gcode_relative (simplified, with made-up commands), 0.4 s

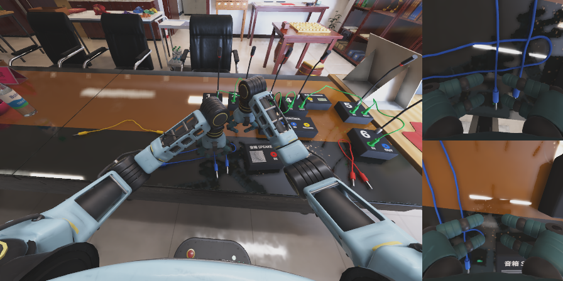R 586 -94 48, 11 2 -99, 12 -99 0, 24, tips 19 -20 109, 19 20 109, -19 20 109, -19 -20 109. L 456 20 33, 3 1 -100, 14 -99 0, 24, tips 19 20 109, 19 -20 109, -19 -21 109, -19 20 109. Base. Head 4 50. Camera 131 5 510, 64 5 -77, 7 -100 0

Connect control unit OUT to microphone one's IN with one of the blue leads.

T1 G91 G1 X-1.0 Y0.0 Z-4.3 A-0.6 B3.6 C-1.3 S23.8
T2 G91 G1 X-1.8 Y-1.7 Z-0.9 A-0.5 B0.6 C0.4 S24.4
